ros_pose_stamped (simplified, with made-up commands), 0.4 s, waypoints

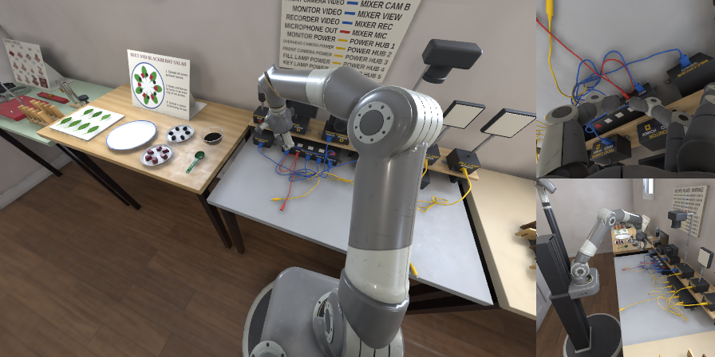R 630 293 156, 16 -11 -98, 71 71 4, 13, tips 0 -21 157, 30 124 157, 0 15 159, -30 123 158. Base. Head 16 52. Camera 13 178 700, 59 17 -79, 28 -96 0
pose: {position: {x: 0.6302, y: 0.2931, z: 0.1560}, orientation: {x: 0.383, y: 0.919, z: -0.018, w: 0.095}}
gripper: {position: 0.0125}
thumb: {thumb_x: 0.0000, thumb_y: -0.0209, thumb_z: 0.1571}
index: {index_x: 0.0303, index_y: 0.1243, index_z: 0.1573}
middle: {middle_x: 0.0000, middle_y: 0.0150, middle_z: 0.1589}
ring: {ring_x: -0.0303, ring_y: 0.1234, ring_z: 0.1579}
base: {forward: 0.0000, left: 0.0000, turn_left: 0.000}
head: {pan: 0.281, tilt: 0.906}

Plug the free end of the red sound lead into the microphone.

pose: {position: {x: 0.5605, y: 0.2714, z: 0.1559}, orientation: {x: 0.698, y: 0.716, z: -0.003, w: 0.008}}
gripper: {position: 0.0114}
thumb: {thumb_x: 0.0000, thumb_y: -0.0184, thumb_z: 0.1579}
index: {index_x: 0.0303, index_y: 0.1247, index_z: 0.1568}
middle: {middle_x: 0.0000, middle_y: 0.0163, middle_z: 0.1602}
ring: {ring_x: -0.0303, ring_y: 0.1247, ring_z: 0.1573}
head: {pan: 0.282, tilt: 0.906}
